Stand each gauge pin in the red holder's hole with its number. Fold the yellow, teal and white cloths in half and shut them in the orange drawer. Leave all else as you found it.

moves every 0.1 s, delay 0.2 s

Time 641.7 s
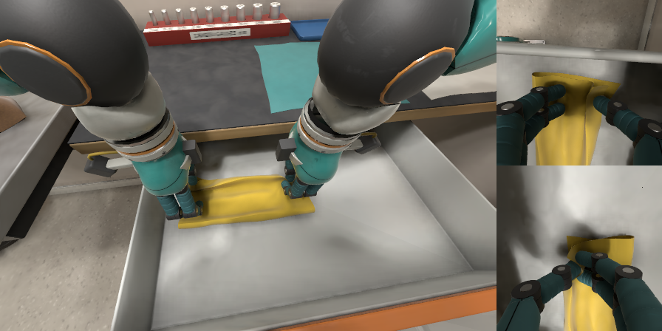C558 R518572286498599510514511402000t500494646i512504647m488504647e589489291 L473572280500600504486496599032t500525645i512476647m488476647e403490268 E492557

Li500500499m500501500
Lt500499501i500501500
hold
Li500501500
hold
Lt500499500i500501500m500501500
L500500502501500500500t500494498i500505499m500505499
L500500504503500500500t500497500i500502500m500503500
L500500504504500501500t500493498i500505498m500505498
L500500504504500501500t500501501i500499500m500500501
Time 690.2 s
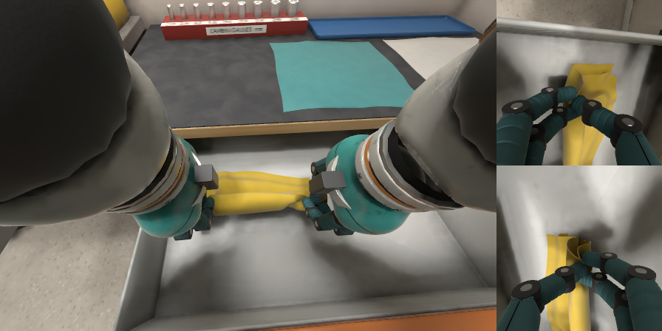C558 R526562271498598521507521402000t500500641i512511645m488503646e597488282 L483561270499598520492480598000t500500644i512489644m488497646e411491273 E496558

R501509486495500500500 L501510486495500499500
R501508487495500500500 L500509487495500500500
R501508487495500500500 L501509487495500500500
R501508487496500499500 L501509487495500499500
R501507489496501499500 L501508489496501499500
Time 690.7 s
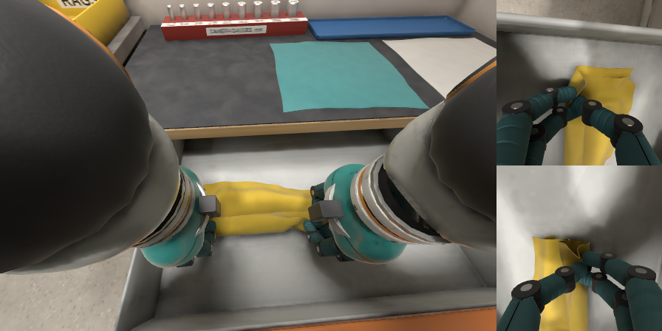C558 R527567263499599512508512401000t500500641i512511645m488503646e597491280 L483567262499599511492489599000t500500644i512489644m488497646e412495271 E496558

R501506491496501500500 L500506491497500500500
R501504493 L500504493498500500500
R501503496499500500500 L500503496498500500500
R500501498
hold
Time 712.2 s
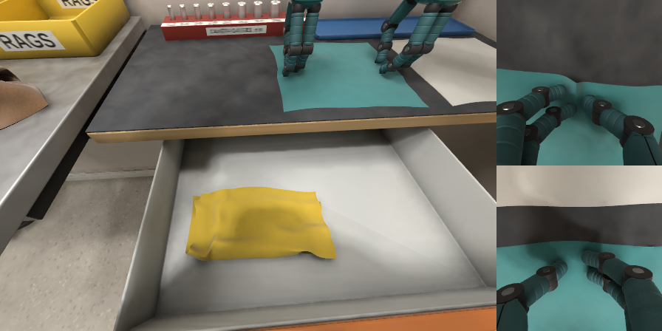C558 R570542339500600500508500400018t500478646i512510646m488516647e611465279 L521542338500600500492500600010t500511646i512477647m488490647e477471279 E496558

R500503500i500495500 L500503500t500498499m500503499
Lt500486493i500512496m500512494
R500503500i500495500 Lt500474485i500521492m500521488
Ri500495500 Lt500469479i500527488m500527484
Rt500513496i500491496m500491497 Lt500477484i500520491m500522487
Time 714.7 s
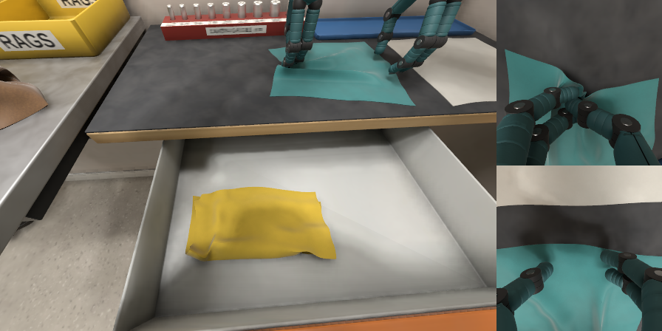C558 R570539338500600500508500400054t500463645i512532646m488536646e612463279 L521541337500600500492500600000t500493639i512492644m488505642e476470279 E496558

R498493499 L500497499i500517491m500517490
R499494499 L500498500
R499495499 L500499500t500483487
R500496500 L500499500
R500497500 L500499500t500483487i500514493m500517490
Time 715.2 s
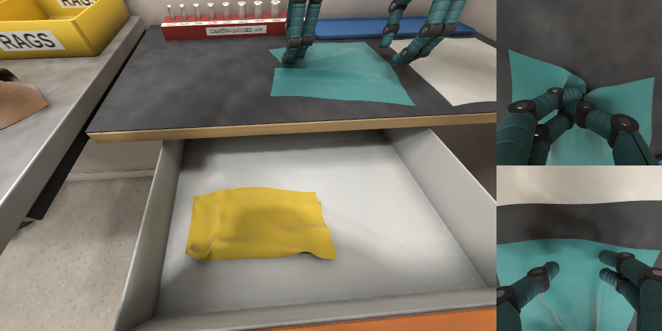C558 R569535338500600499507499400045t500469645i512530646m488531646e612462279 L521539337500600500492500600000t500492638i512495642m488506642e475470280 E496558

Lt500482487i500515492m500518489
Li500515493
hold
Lt500507503i500497502m500495501
Lt500511504i500493503m500492503
Lt500512504i500492503m500492503
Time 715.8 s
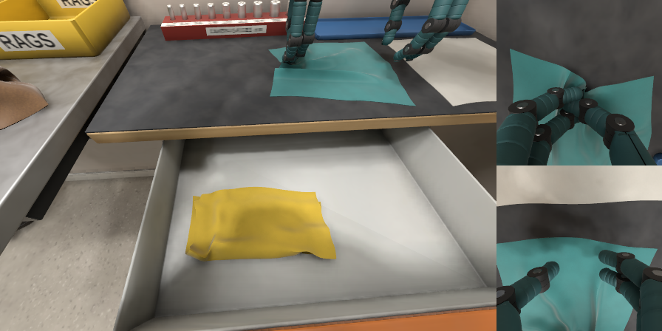C558 R569534338500600499507499400045t500469645i512530646m488531646e612461278 L521539337500600500492500600000t500490639i512495643m488507642e475469280 E496558

Lt500508504i500495502m500495503
Lt500510504i500494502m500493503
Lt500511505i500493503m500492504
hold
Lt500509504i500494502m500492504
hold
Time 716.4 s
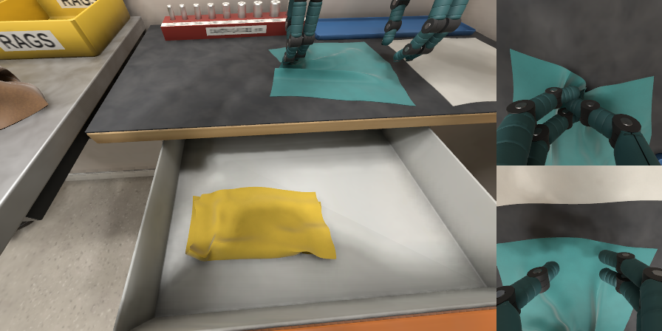C558 R569534338500600499507499400045t500469645i512530646m488531646e612461279 L521539337500600500492500600000t500494639i512492644m488505643e475469280 E496558

R499502501 Lt500508503
R499504501 Lt500508503
R499507501 L499500500t500508503i500501500
R499509502 Lt500508503m500490505
R498510502
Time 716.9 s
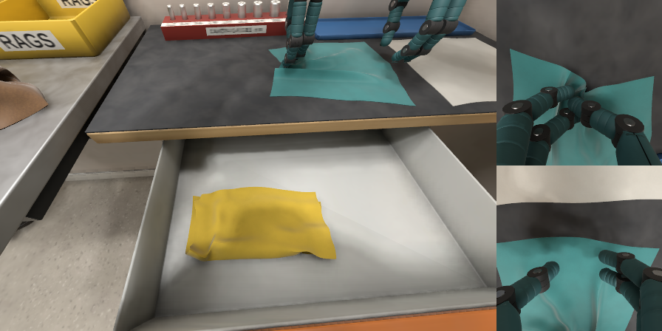C558 R569535338500600499507499400045t500469645i512530646m488531646e612461279 L521539337500600500492500600000t500496640i512487646m488506642e475469280 E496558

R499510502 Lt500508503m500489506
R500508501 Lm500488506
R500507500 Li500501500
R500505500
R500503500 Lt500507503
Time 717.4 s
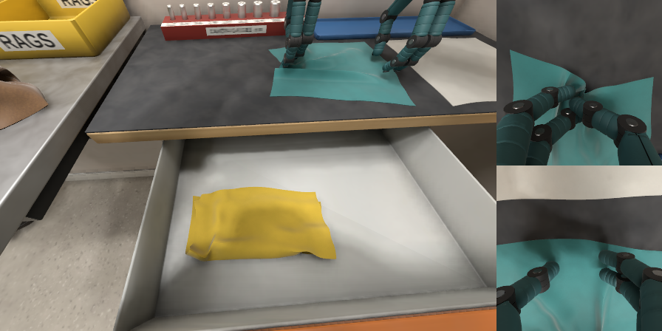C558 R568540339500600499507499400045t500469645i512530646m488531646e610464280 L521539337500600500492500600000t500498639i512488646m488508642e474469280 E496558

hold
hold
hold
R499501500
R499502500
R500503500
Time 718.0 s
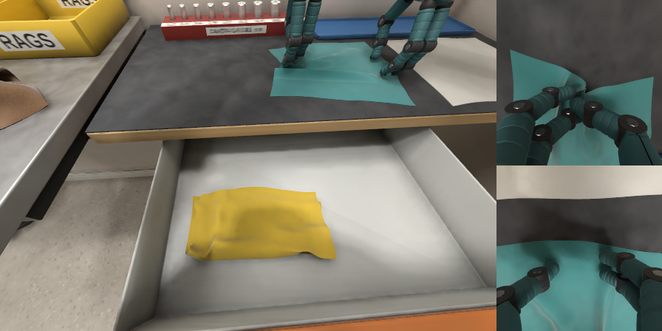C558 R568541339500600499507499400045t500469645i512530646m488531646e610465280 L521539337500600500492500600000t500498639i512488646m488508642e474469280 E496558

R501503500
R500504500
Rt500503500i500497500m500498500
Rt500507499i500494499m500495499 Li500501499
Rt500511498i500491499m500492499
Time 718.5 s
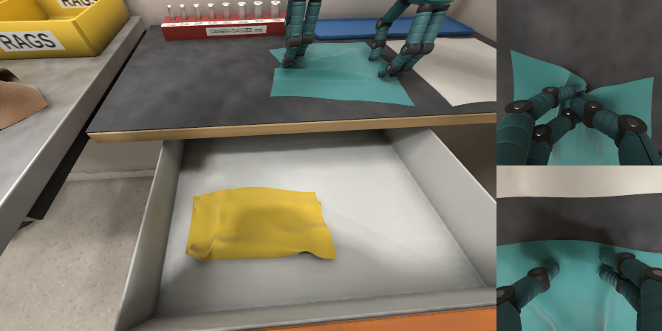C558 R568542339500600499507499400045t500469645i512530646m488531646e610466280 L521539337500600500492500600000t500498639i512488646m488508642e474469280 E496558

Rt500510498
Rt500506499i500493499m500496500
hold
R501502501t500499501i500495500m500500501
Rt500498501
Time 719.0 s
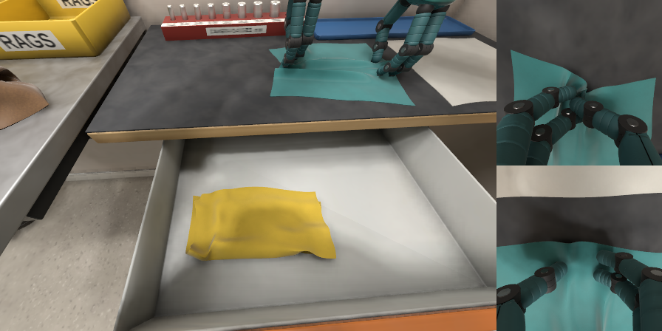C558 R568542339500600499507499400031t500478643i512527646m488523645e610466280 L521539337500600500492500600000t500498639i512489646m488508642e474470280 E496558

Rt500497501i500496500m500501500
Rm500501500
Ri500497500
Ri500496500
Rt500508498i500489498m500493499
Rt500520493i500480495m500484496
R500503501t500530486i500471490m500476491
Rt500526486i500475490m500477491
R500502500t500518491i500482493m500483493
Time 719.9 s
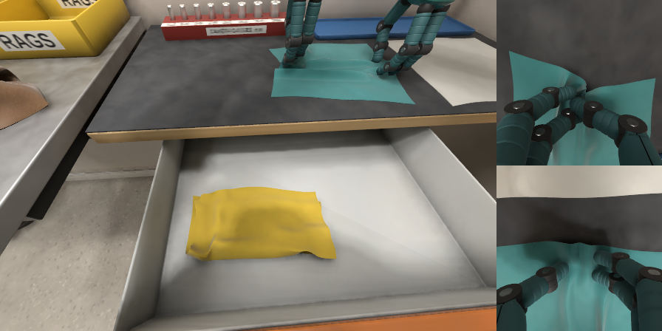C558 R568542339500600499507499400020t500483642i512520645m488519645e610466280 L521539337500600500492500600000t500498639i512489646m488508642e474469280 E496558

Rm500483494
R501502500
R501503500t500518490i500482492m500482492
Rt500519490i500481492
R500504499m500481492
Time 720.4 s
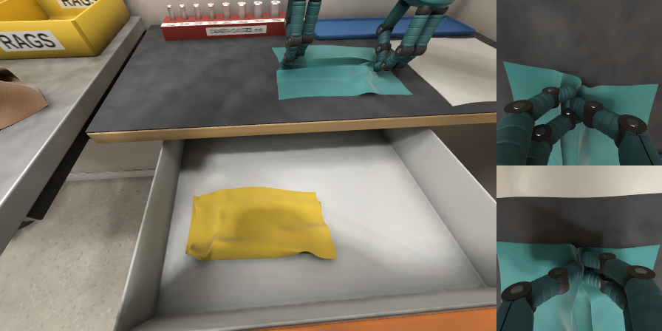C558 R568543339500600499507499400000t500494639i512509643m488510643e610466280 L521539337500600500492500600000t500498639i512489646m488508642e474469280 E496558

Rt500519489i500481491
R500504499t500520488i500480490m500480491
hold
R500503500
hold
hold
R500503499
Lt500507502
hold
hold
Lt500507503
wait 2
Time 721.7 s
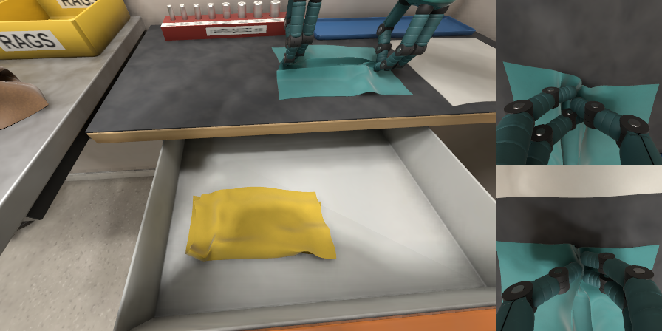C558 R568543339500600499507499400000t500494640i512509644m488510644e610466280 L521539337500600500492500600000t500499638i512489645m488509642e474469280 E496558

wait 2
R500500499 L501498500
R500497499 L501495500
R499492500 L501491500
R499487500i500480490 L501489500
R499485500t500521488m500479490 L501487500
R499485500 L501486500
R499484500500500500500 L501486500
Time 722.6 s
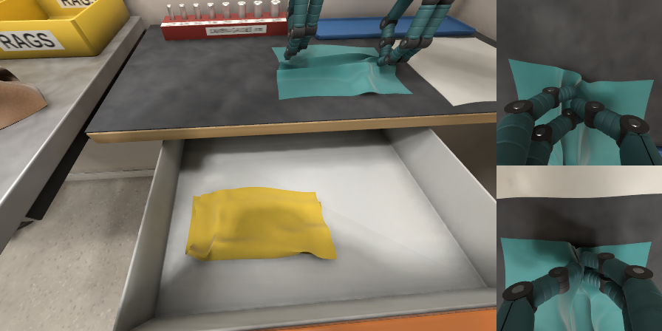C558 R565541341500600499507499400000t500494640i512508644m488511644e608466282 L518537340500600500492500600000t500499638i512489645m488509642e471469283 E496558

R499484499t500522487i500479489m500478489 L501486499
R500484499 L501486499
R499484500 L501486499
R499484499 L500486499
R499484498 L500486500
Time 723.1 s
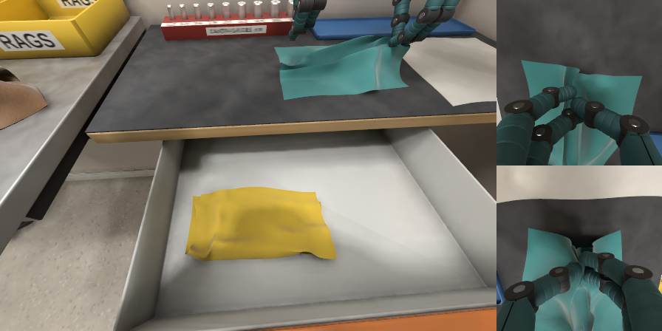C558 R567530338500600500507500400000t500494641i512509645m488511645e612460279 L522527337500600500492500600000t500499638i512489645m488509642e472463282 E496558

R499483499 L500486500
R500484499 L500486499
R499484499 L500486498
R499484499 L500485499
R499484499 L499485499
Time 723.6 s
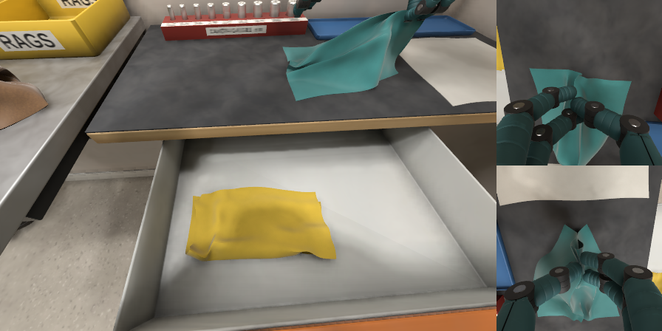C558 R567521338500600500507500400000t500494641i512509645m488511645e612456279 L522519337500600500492500600000t500499638i512489645m488509642e471459282 E496558

R499485498 L499487499
R499486498e501490499 L500489499
R500488499 L500490499500501500500
R500493500 L499493499
R500495500 L500495500
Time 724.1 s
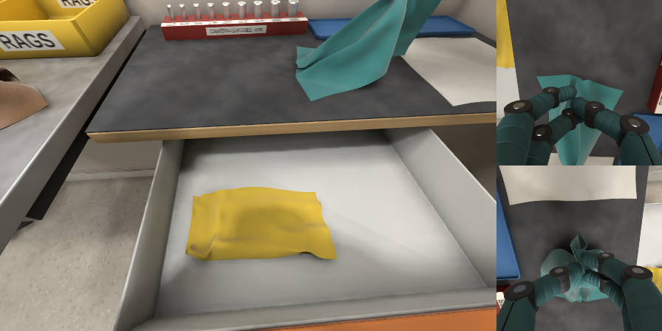C558 R566512337500600500507500400000t500494641i512509645m488511645e613452278 L522512336500600500492500600000t500499638i512489645m488509642e469455283 E496558

hold
hold
hold
hold
hold
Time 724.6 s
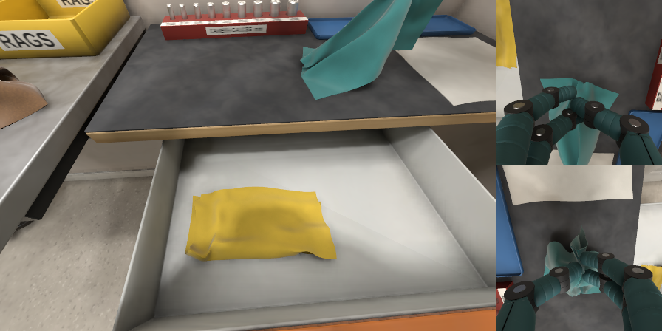C558 R566510337500600499507499400000t500494641i512509645m488511645e613450278 L522509336500600500493500600000t500499638i512489645m488509642e469453283 E496558

hold
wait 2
E490488
E476470
E466458
E471464
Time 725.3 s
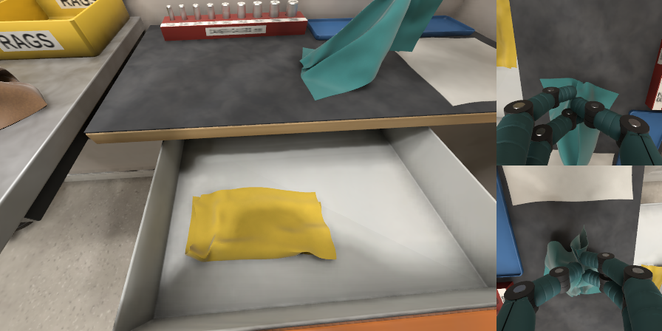C558 R566510337500600499508499400000t500494641i512509645m488511645e613450278 L522509336500600500493500600000t500499638i512489645m488509642e469453283 E495557

hold
hold
hold
hold
hold
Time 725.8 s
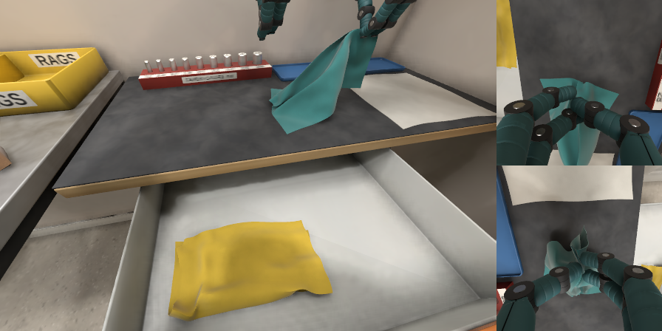C548 R551512344500600499520499402000t500494641i512509645m488511645e604453291 L507512338500600500481500598000t500499638i512489645m488509642e461456279 E488548

hold
R500502500 L499502500
R500505500 L499504500t500510503i500498500m500483507
R501509500 L499506499t500519505i500493501m500476508
R502511500 L499508499t500528504i500488501m500471507
R502513500 L499509499t500529505i500488501m500464508
R502514500 L499509499
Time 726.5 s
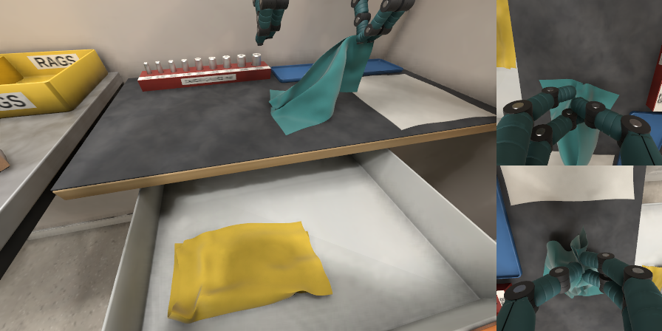C548 R551514344500600499520499402000t500494641i512509645m488511645e604454292 L506513337500600500480500598000t500500638i512487646m488510641e460457278 E488548

R502515500 L499510500t500511502m500480503
R502514500 L499511500m500492500
R502514500501500500500 L499510499t500500501m500497499
R502515500 L499509499t500499501m500500499
R502515500 L499510499
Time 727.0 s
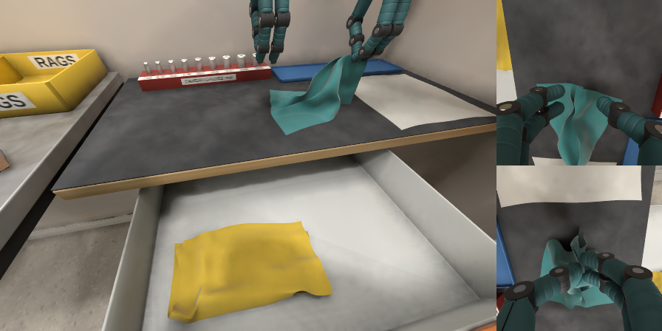C548 R552522344500600499520499402000t500494641i512509645m488511645e605457291 L505519337500600500480500598036t500528643i512476647m488474649e459460279 E488548

R502515500 L500511499t500498501
R502514500 L500510500m500501499
R501514500 L500510499t500499501
R502515500 L500510499
R502515500 L500510499
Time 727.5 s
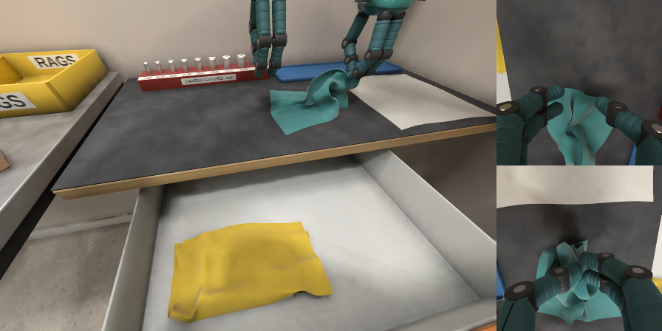C548 R553530344500600500520500402000t500495641i512509645m488511645e605461291 L505524337500600500480500598035t500527644i512476647m488474648e458463279 E488548

R501514500 L500510499
R501514500 L500510499t500499501
R501513500 L500509499
R501510500 L501507499t500499500
R501507500 L501505499499499500500
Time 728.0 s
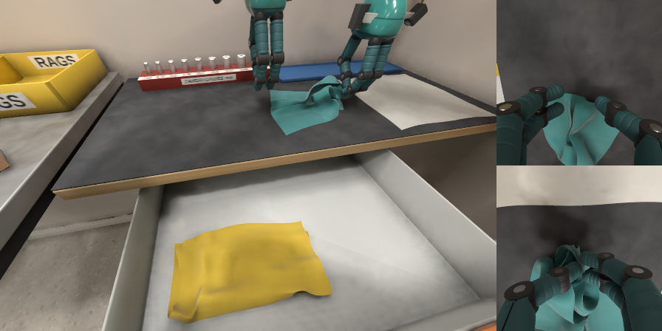C548 R554538344500600500520500402000t500495641i512509645m488511645e605465291 L505530336500600500480500598034t500526645i512476647m488475647e457466278 E488548

R501504500e499498500 L500503500
R500502500 L499501500500500500500
hold
hold
hold
